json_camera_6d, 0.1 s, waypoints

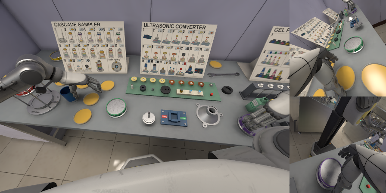R 514 108 481, 0 59 81, -91 33 -24, 104, tips 8 -16 130, 25 117 132, 7 118 133, -11 118 128. L -303 -15 577, 2 58 81, -91 34 -23, 102, tips 9 8 133, 25 -110 136, 7 -111 135, -11 -111 132. Base. Camera 1314, 0 -59 -81
{"right": {"position": [0.514, 0.108, 0.481], "rotation": [0.408, 0.737, -0.538, -0.913, 0.330, -0.240], "gripper": 0.104, "thumb": [0.008, -0.016, 0.130], "index": [0.025, 0.117, 0.132], "middle": [0.007, 0.118, 0.133], "ring": [-0.011, 0.118, 0.128]}, "left": {"position": [-0.303, -0.015, 0.577], "rotation": [0.410, 0.737, -0.538, -0.912, 0.342, -0.228], "gripper": 0.102, "thumb": [0.009, 0.008, 0.133], "index": [0.025, -0.110, 0.136], "middle": [0.007, -0.111, 0.135], "ring": [-0.011, -0.111, 0.132]}, "base": [0.000, 0.000, 0.000]}

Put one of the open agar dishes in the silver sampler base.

{"right": {"position": [0.515, 0.108, 0.480], "rotation": [0.406, 0.737, -0.540, -0.914, 0.330, -0.237], "gripper": 0.104, "thumb": [0.008, -0.016, 0.130], "index": [0.025, 0.118, 0.132], "middle": [0.007, 0.118, 0.133], "ring": [-0.011, 0.118, 0.128]}, "left": {"position": [-0.302, -0.012, 0.580], "rotation": [0.410, 0.737, -0.538, -0.912, 0.342, -0.228], "gripper": 0.102, "thumb": [0.009, 0.008, 0.133], "index": [0.025, -0.111, 0.135], "middle": [0.007, -0.111, 0.135], "ring": [-0.011, -0.112, 0.131]}, "base": [0.000, 0.000, 0.000]}
